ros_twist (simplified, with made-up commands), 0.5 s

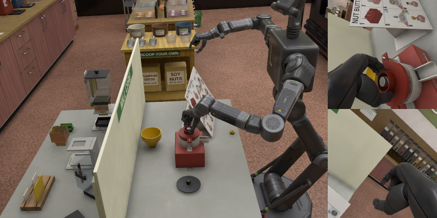R 467 -384 361, 50 5 -87, 86 7 50, 22, tips 15 21 124, 15 73 125, 7 43 74, -10 40 66, -22 39 60. L 525 235 173, 35 9 -93, -24 97 0, 44, tips 16 -17 124, 23 -77 125, 6 -76 125, -10 -43 56, -22 -42 51. Base. Camera 538 1673 1133, 6 -86 -50, -100 -3 -7

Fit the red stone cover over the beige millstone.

right_twist: {linear: {x: 0.000, y: 0.000, z: 0.000}, angular: {x: 0.00, y: 0.00, z: 0.00}}
right_gripper: {position: 0.022}
right_thumb: {thumb_x: 0.000, thumb_y: 0.000, thumb_z: 0.000}
right_index: {index_x: 0.000, index_y: 0.000, index_z: 0.000}
right_middle: {middle_x: 0.000, middle_y: 0.000, middle_z: 0.000}
right_ring: {ring_x: 0.000, ring_y: 0.000, ring_z: 0.000}
right_little: {little_x: 0.000, little_y: 0.000, little_z: 0.000}
left_twist: {linear: {x: -0.001, y: 0.000, z: -0.010}, angular: {x: 0.00, y: 0.00, z: 0.00}}
left_gripper: {position: 0.045}
left_thumb: {thumb_x: -0.004, thumb_y: 0.049, thumb_z: 0.010}
left_index: {index_x: 0.002, index_y: -0.025, index_z: 0.004}
left_middle: {middle_x: -0.001, middle_y: -0.024, middle_z: 0.006}
left_ring: {ring_x: 0.000, ring_y: 0.000, ring_z: 0.000}
left_little: {little_x: 0.000, little_y: 0.000, little_z: 0.000}
cmd_vel: {linear: {x: 0.000, y: 0.000}, angular: {z: 0.000}}
